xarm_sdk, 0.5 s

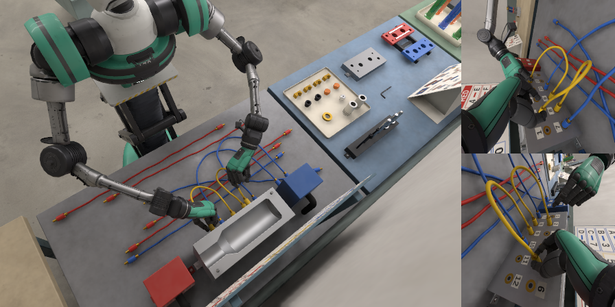R 601 -83 113, 62 -2 -78, 2 100 -1, 3, tips 15 34 124, 16 61 126, 7 45 62, -10 43 56, -22 42 51. L 545 92 142, 63 -6 -78, 8 100 -1, 15, tips 15 -26 124, 15 -67 125, 7 -43 74, -10 -40 66, -21 -39 59. Base. Camera 752 -237 1068, -31 35 -89, 60 79 10
right.set_servo_cartesian([601.5, -83.3, 112.9, -179.6, 38.4, 179.2])
right.set_gripper_position(31)
right.move_thumb(15.0, 34.5, 123.8)
right.move_index(16.5, 60.6, 126.2)
right.move_middle(6.7, 45.3, 62.4)
right.move_ring(-10.0, 43.1, 55.9)
right.move_little(-22.1, 41.7, 50.6)
left.set_servo_cartesian([545.0, 91.6, 141.8, -178.9, 38.9, 176.2])
left.set_gripper_position(131)
left.move_thumb(15.1, -25.6, 123.8)
left.move_index(15.2, -67.4, 125.1)
left.move_middle(6.7, -43.3, 74.3)
left.move_ring(-9.7, -40.2, 65.8)
left.move_little(-21.1, -39.1, 59.3)
base.move(0.0, 0.0, 0.0)

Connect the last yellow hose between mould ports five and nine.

right.set_servo_cartesian([601.0, -82.3, 112.4, -179.7, 38.4, 179.2])
right.set_gripper_position(65)
right.move_thumb(15.6, 30.9, 123.5)
right.move_index(15.7, 63.0, 126.2)
right.move_middle(6.7, 45.0, 62.4)
right.move_ring(-9.9, 42.5, 56.3)
right.move_little(-22.1, 41.7, 51.4)
left.set_servo_cartesian([545.1, 91.7, 141.8, -178.9, 38.9, 176.2])
left.set_gripper_position(133)
left.move_thumb(15.4, -25.0, 123.7)
left.move_index(15.4, -67.4, 125.3)
left.move_middle(6.7, -43.4, 74.5)
left.move_ring(-9.8, -40.1, 65.4)
left.move_little(-21.4, -39.6, 58.9)
base.move(-0.3, 0.1, 0.0)
